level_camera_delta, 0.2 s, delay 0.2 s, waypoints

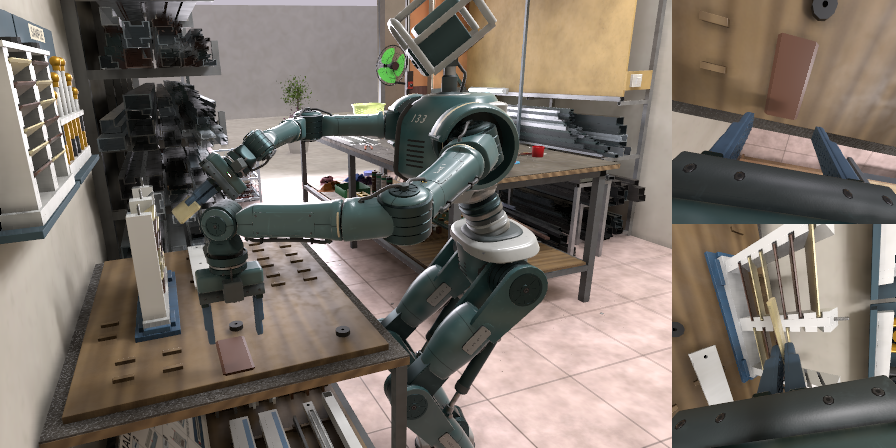R -347 286 1112, -73 57 -38, -51 -82 -25, 4. L -196 441 784, 0 100 0, 94 0 34, 74. Base. Camera 532, -1 30 95, 100 3 0

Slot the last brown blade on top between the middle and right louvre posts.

R451473533499515500496 L500500501500499499500 B500499500
